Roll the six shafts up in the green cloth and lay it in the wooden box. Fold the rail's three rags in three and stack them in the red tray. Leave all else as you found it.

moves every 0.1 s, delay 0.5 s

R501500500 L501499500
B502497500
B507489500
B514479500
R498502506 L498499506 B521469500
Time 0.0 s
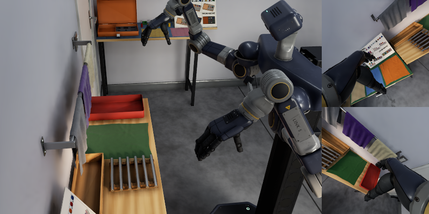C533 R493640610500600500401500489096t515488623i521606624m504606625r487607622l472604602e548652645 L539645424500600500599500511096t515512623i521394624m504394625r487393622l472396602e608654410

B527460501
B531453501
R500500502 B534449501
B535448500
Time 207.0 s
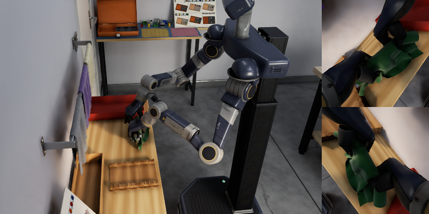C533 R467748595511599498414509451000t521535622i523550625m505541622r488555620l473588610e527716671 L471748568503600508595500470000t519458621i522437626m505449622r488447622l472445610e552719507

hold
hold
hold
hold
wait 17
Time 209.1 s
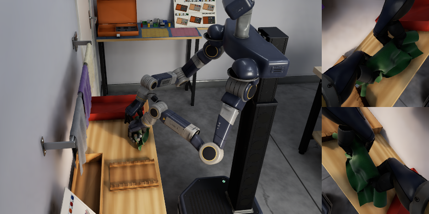C533 R467748595511599498414509451000t521535622i523549625m505541622r488555620l473588610e527716671 L471748568503600508595500470000t519458621i522437626m505449622r488447622l472445610e552719507

hold
hold
hold
hold
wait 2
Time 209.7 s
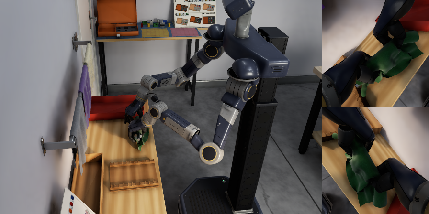C533 R467748595511599498414509451000t521535622i523549625m505541622r488555620l473588610e527716671 L471748568503600508595500470000t519458621i522437626m505449622r488447622l472445610e552719507

hold
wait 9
Li498521493
hold
hold
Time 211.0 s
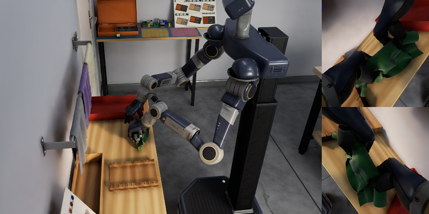C533 R467748595511599498414509451000t521535622i523550625m505541622r488555620l473588610e527716671 L471748568503600508595500470000t519458621i522437626m505449622r488447622l472445610e552719507

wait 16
R499499500 L499500500
R496499500 L496502500
R493500500 L493505501
R490500501 L491507501500500500500
R490500501 L490508501
R491501500 L491508501
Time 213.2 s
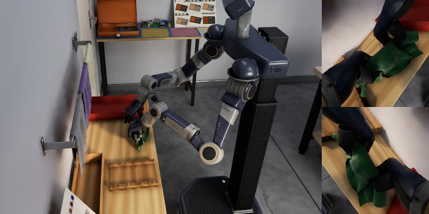C533 R467748595511599498414509451000t521535622i523550625m505541622r488555620l473588610e527716671 L471748569503600508595500470000t519458621i522437626m505449622r488447622l472445610e552719507

R491502500 L492507501
R492502499499499501500 L493507501
R493503499 L493507501
R494505500 L494507501499501501500e493496500
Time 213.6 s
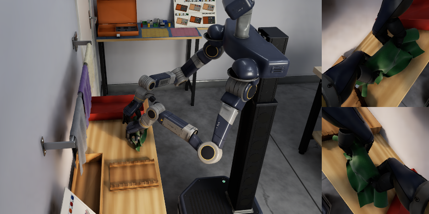C533 R463749595511599499414509451000t521535622i523550625m505541622r488555620l473588610e525715671 L467751569503600508596500471000t519458621i522438626m505449622r488447622l472445610e550718508

R494505500 L494506501
R494506500 L495505502
R496506500 L496503502499501500500t500479491
R498505500 L498501502
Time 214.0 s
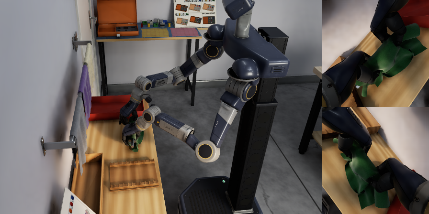C533 R459750595511599498414509450000t521535622i523550625m505540622r488555620l473588610e523714670 L463755569503600509596500471000t518458621i522439626m505449622r488447622l472445610e547718509

hold
L501498502i498519493m500502499r500501500
Lt500479490
hold
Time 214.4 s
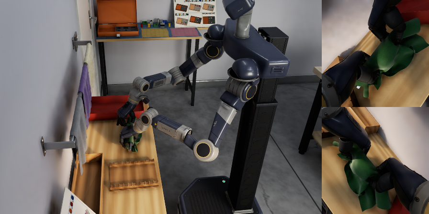C533 R456752595511599498414509450000t521534622i523550625m505540622r488555620l473588610e522713669 L460758568503600508596500471000t518458621i522439626m505448622r488447622l472445610e545717509

R502504499500500500500t498520493 L501499501i500518494
Rt497512497i497491496m499508502r499506502l500502499 Lt500489496i500511497m500495502r499493501l499495501
Rt495490503i498514502m498530506r499520503l500503499 Lt498514503i501490501m500483504r499480502l498481502
Rt495473503i500536501m499546504r498533502 Lt497534504i500475501m499464503r500469501l499471501
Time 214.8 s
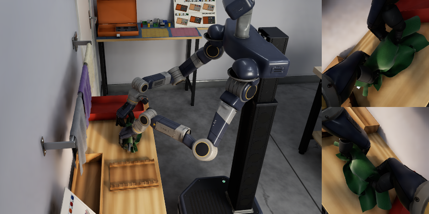C533 R455752595511599498414509450000t521535622i523550625m505540622r488555620l473588610e522713669 L460759569503600507596499471000t518458621i521440625m505448622r488448622l472445610e545716509

Rt496470502i500539500m500541501r499526500 Lt498539502i500475500m500470501r501469499l502471497
Rt498475500i498529497r501514499l500505498 Lt499534498i500476497m500478499l503484497
Rt499489500i498512498r501507499 Lt500514499m500489499r500490498l502492497
Rt500496500i499503500 Lt499502500i500495500m500495500l500494498
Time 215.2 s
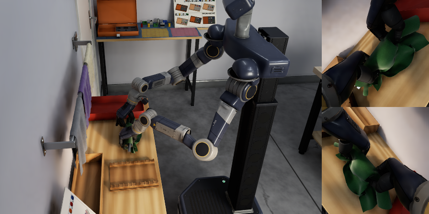C533 R455752595511599498413509451000t520534622i522551625m504545623r488559621l473588610e521713668 L460759569503600507596499471001t518458622i520439626m504446623r487444622l471442611e545717509

Li500502501m500499500
Rl499502499 Lt500497500i500506501m500501500r500505500l500502501
Lt501494501i500507501m500503500r500506500l500506502
Lt501489501i500509501m500504500
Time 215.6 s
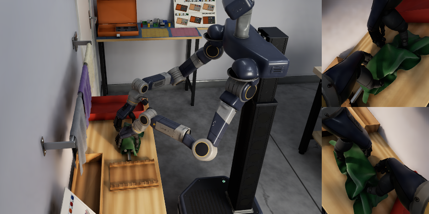C533 R455753595511599498414509451073t515503625i521591625m504591626r487589622l473591609e522713668 L460758569502600507595500470077t515501624i521408625m504411625r488410622l473411609e545716509

Lt500491500i500507500r500503500
R501497501 L501496500t500497500i500503500l500501500
R501495501499501500500 L501493499500499500500i500502500m500502500r500504500l500503500
R500492502498501501500 L501489498501498500500i500502500m500503500r500505500l500505500
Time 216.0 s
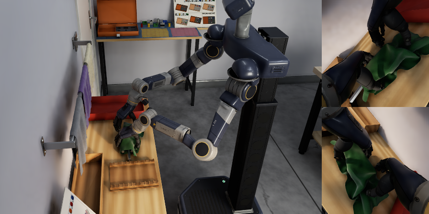C533 R455753595511599498414509450075t515502625i521592626m504592626r487592622l473591609e522713668 L460759569502600507595500470076t515498625i521408625m504408625r488411621l472408608e545716509

R501490503498502501500 L502486497501497500500t500506499i500495499m500498500r500495500l500501500
R502488505497504501500 L503482495502495500500t500508499i501492499m500495500r500490500l500492499
R504486506496506501500e505501506 L503479493503493499500t500506499
R505484508495508501500e508503507 L505478493504492499500i500498500r500496500
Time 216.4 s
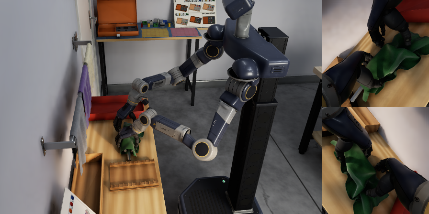C533 R455753595511599498414509451075t515502625i521592626m504592626r487592622l473590609e522713669 L460758569503600507595500470062t515490625i521414626m504412625r488415621l472413610e545716509

R506483510495510502500e511506506 L506477492505491499500l500497499
R506486508495509502500 L506480493504492499500
R505490506496507501500 L505485495503494500500
R503494504 L503491497502496500500
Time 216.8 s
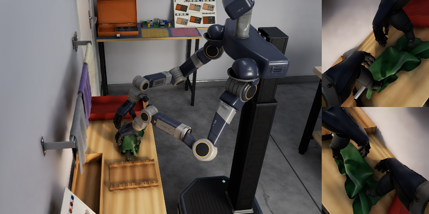C533 R455748596510599493411506454075t515502625i521592626m504592626r487592622l473590609e524714671 L460751567502600510597500476073t515496625i521409625m504409625r488410621l472411609e546716508

R502497501499501500500
hold
hold
hold
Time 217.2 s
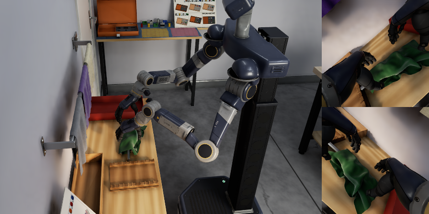C533 R457742600506599485406500466075t515502625i521592626m504592626r487592622l473590609e529717673 L462742564502599516599500488075t515498624i521408625m504408625r488407621l472407608e547717507

L501499500
hold
R501500500
hold
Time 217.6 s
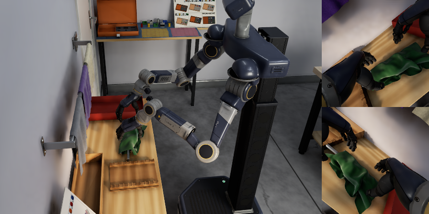C533 R458741600505598483405500468075t515502625i521592626m504592626r487592622l473590609e529717673 L463741564502598517600500491075t515498624i521408625m504408625r488407621l472406608e547717507

hold
hold
hold
hold
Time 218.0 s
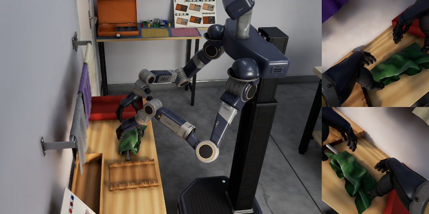C533 R458741600505598483405500468075t515502625i521592626m504592626r487592622l473590609e529717673 L463741564502598517600500491075t515498624i521408625m504408625r488407621l472406608e547717507

Re502505492
Re507512483
Re509514479
Re508512479
Re508510479
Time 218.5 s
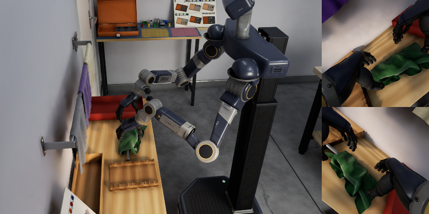C533 R458741600505598483405500468075t515502625i521592626m504592626r487592622l473590609e529717673 L463741564502598517600500491075t515498624i521408625m504408625r488407621l472406608e547717507

Re507509480
Re507508480
Rt500502500i500499500m500498500r500498500l499498500e506507481 Lt500496500i500504500m500503500r500503500l500501500
R502500501500501501500t500510500i500491500m500489500r500489500l499490500 L501500500500500501500t500488500i500512500m500511500r500511500l500509502
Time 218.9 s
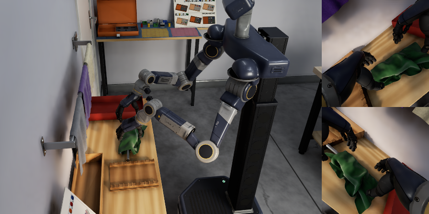C533 R458741600506598483405500468075t515502625i521592626m504592626r487592622l473590609e533723665 L463741564502598517600500491075t515498624i521408625m504408625r488407621l472406608e547717507

R504501502500502503500t500511500i500490500m500488500r500488500l500490500 L502501500500500503500t500487500i500513500m500512500r500512500l500514501
R508502503499505506500t500510500i500490500m500488500r500488500l500493499 L503502501501499507500t500488500i500512500m500512500r500512500l500515501
R511503505499507508500t500510500i500489500m500489500r500490500 L504503501501499510500t500490500i500505500m500511500r500511500l500510500e520511502
R514505506499508510500t500510500i500490500m500494500r500495500l500496500 L505505501501498512500t500498500i500505500m500505500r500505500
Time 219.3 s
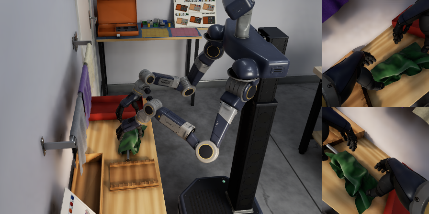C533 R458741600506598483405500468075t515502625i521592626m504592626r487592622l473590609e537727657 L463741564502598517600500491075t515498624i521408625m504408625r488408621l472406608e547717507

R515506506498509511500t500503500i500494500m500496500r500496500 L506506500501498513500t500498500i500504500m500504500r500504500
R516508506498511512500t500503500i500497500 L506508501502498515500t500501500i500501500m500501500
R516509507498511512500t500503499i500497499m500498499 L506509501502498516500t500493499i500503499m500503499
R516509507498511512500t500501500i500499500m500499500 L507509501501498515500t499500500i501500500m500501500
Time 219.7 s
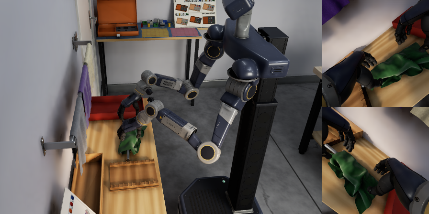C533 R460742601499598482404494473051t515513625i521581626m504578626r487578622l473578609e546730655 L463742564494598518599507492046t515483624i521423625m504422625r488422622l472423609e553720508

R514509507499510512500t500501500 L507509501500498514500t500494499i500504500m500502500e541514533
R512510505499509510500 L506510501500499512500t500500501i500499501m500499501
R509510503499508508500 L504509501500499511500i500500501m500499500e525504519
R506511502500507506500 L502509500500498509500i500499500
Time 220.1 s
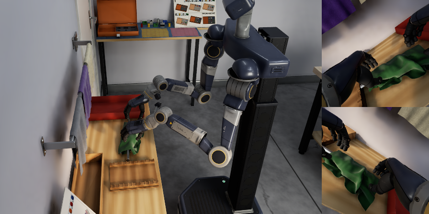C533 R465745604480596481403477488037t515520625i521572626m504572626r487573622l473575609e567734650 L464745564474594519596528495039t515481624i521427625m504428625r488427622l472426609e570729516

R504512501500506504500 L503512499500499507500t500501500
R503513501501505504500 L504514500500500505500
R503513501502505504500 L504513500499500505500
R503510501501504503500 L504510501499500504500
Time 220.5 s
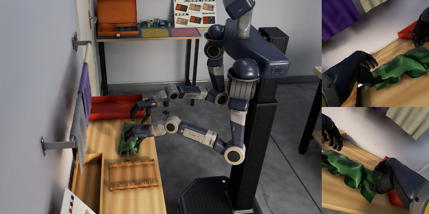C533 R470749607462591483408462503035t515522624i521572626m504571626r487573622l473575609e585733645 L466749565455587519588547497034t515477624i521428625m504429626r488428622l472426609e585733528

R503507501501503502500 L504508501500500503500
R504504500501501500500 L504504501500500500500e500499495
R505503500500501497500 L504502501500500497500e496498489
R505502501500501495500 L505502501499500494500e493497486
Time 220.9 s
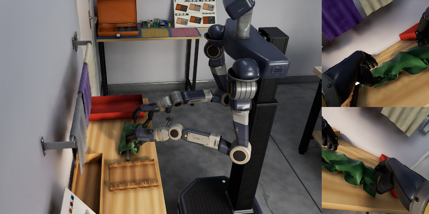C533 R471754607454588487411455510035t515522624i521572626m504571626r487573622l473575609e590731642 L466754565446582518583556498035t515478625i521428625m504428625r488428622l472426609e589733527

R507501502500500494500t499495501 L507502501498500491500t500503500e492497486
R508502502499500493500t499494501 L508502501498500489500m500503500
R508502502499500492500 L508503501499500488500t500503500i500501500
R506502502500500490500t498493501 L507505501499500487500t500498500m500502500r500504500l500504500
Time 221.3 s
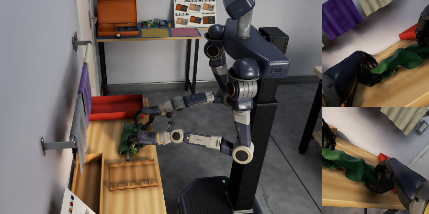C533 R472757607452587490412454513032t516525624i521572626m504571626r487573622l473575609e591731642 L467756565443581517582558497034t515476624i521428625m504428625r488428622l472426609e590732525

R505503501500500489500t498492501 L506506502498501485500t501492499i500504499m500502499
R505503501499500488500 L506508502498501483500t501489498i500506499m500503499
R505504501499500487500 L505510502498501482500e481503508
R505504501499500487500t498492501 L505505502499501483500t499506501i500499501m500502500r500497500l500496500e476499499
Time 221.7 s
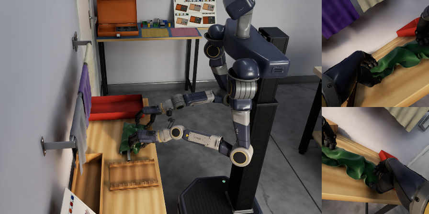C533 R475757608460591489409462514031t516525624i521572626m504571626r487573622l473575609e591731642 L470756565454587516588547497038t515479624i521427625m504425626r488427622l472426609e586731520

R505504501499500488500 L506506502499501483500i500497501m500502501r500497500e472494488
R505504501499500491500t498491501 L505507502499501486500r500497500e475493487
R504504500499499493500t498492500 L505507502500500490500e482495491
L505507502500500493500m500504500e490497495
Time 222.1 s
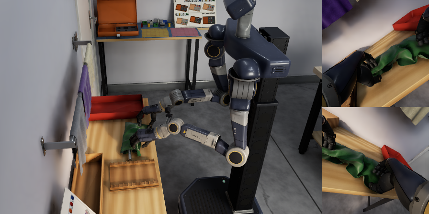C533 R478758608475596488404477515033t515524624i521572626m504571626r487573622l473575609e584733645 L473758566473595515596528495027t516470623i521430625m504427625r488430622l472429609e580732522

R502503500500500498500 Li499503500m500505500
Rm500501500 Li499504500m500505500
Rt499496500 Lm500506500
Rt499497501 Li500505499m500506499
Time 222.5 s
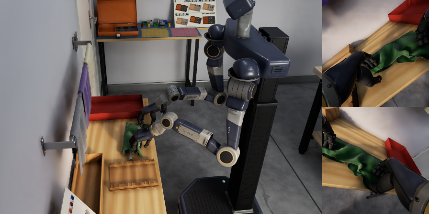C533 R480759609490599487401492515034t515522625i521572626m504571626r487573622l473575609e577734647 L475757566491599514599510494037t515477624i521426626m504425625r488427622l472426609e570729517

Rt499498501
Li500505499r499500500
Rt499499500 Lm500505499
hold
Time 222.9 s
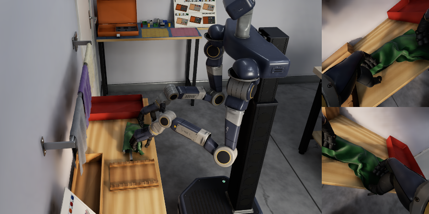C533 R480759609493599487401495515038t514519624i521572626m504572625r487573622l473575609e576734648 L475758566494599514600507494037t515478624i521426626m504426626r488427621l472426609e569729517

Rt500499500
Rt500500499 Lm500502500r501500501
Rt500501500 Li501503500
Lm500501500
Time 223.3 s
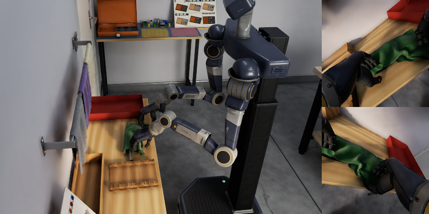C533 R480759609493599487401495515038t514519625i521572626m504572625r487573622l473575609e576734648 L475758566494599514600507494035t515478624i521428625m504429625r487427621l472426609e569729517

Rt500502500 Lr500499500
Rt500505500i500493500m500495500r500495500l500496500 L502503500
L502500499m500500501
Rt500505500i500493500m500495500r500494500l500496500 L501496498500501499500
R500503500t500505500i500493500m500495500r500494500l500495500 L500490496501501499500i499502500
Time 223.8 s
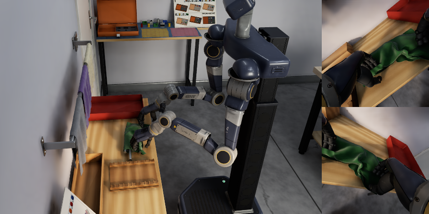C533 R480759609493599487401495515038t514519624i521572626m504572625r487573622l473575609e576734648 L475758566494599514600506494034t515478624i521429625m504430625r488428622l472426609e569729517

Rt500505500i500493500m500495500r500494500l500495500 L499485495502501499500m500500499
R500503500t500506500i500493499m500495500r500494500l500495500 L499482494502502500500i499499500m500499499
Rt500506500i500492499m500495500r500494500l500494500 L499482494501502500500i500498500m500498500
R500503500t500506499m500495500r500494500l500494500 L498483494501502500500
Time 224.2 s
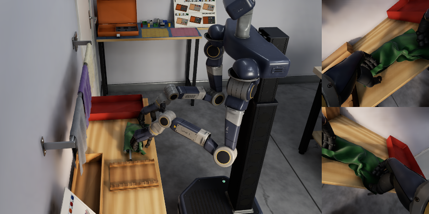C533 R480759609493599487401495515029t515522624i521565626m504568625r487567622l473571609e576734648 L475757566495599514600506494034t515478624i522429625m504430626r488428622l472426609e568729516

Rt500506500i500495500m500495500r500494500l500494500 L498485496
Rt500505500i500495500m500496500r500494500l500494500 L499488496501501500500
R501502500t500504500i500495499m500496500r500494500l500494500 L500490496502501499500
Rt500506500i500494499m500496501r500494499l500494500 L499490496502502499500e495494491
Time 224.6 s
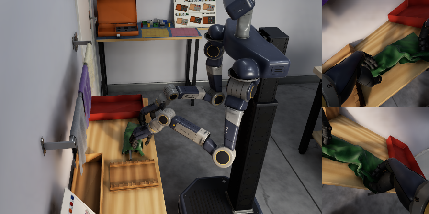C533 R480759609493599487401495515019t515526625i521557626m504563625r487561622l472565610e576734648 L475751563496599517600506492034t515478624i521430625m504429625r488427622l472425609e567728514

Rt500506500m500496501r500495499l500494500 L499491496501502500500e495494491
R500502500t500506500m500496501l501495500 L499492497501501500500
Rt500508499m500496500 L500493498501501500500
Rt500503499m500495500 L500495499501501500500
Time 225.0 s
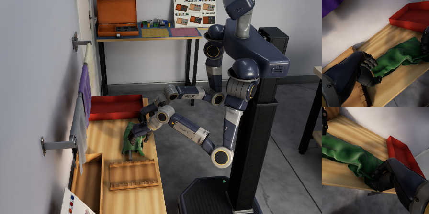C533 R479759609493599487401495515006t515533625i521551626m504557625r487552622l472556610e575734648 L474745561497598519599505490035t515478624i521429625m504428626r488427622l472425609e564725510

R502503500i500499500m500495500 L500497499
Rt500507498i500498499m500501500
Rt501512497i500496499m500501500
Rt501516495i499493497m500500499
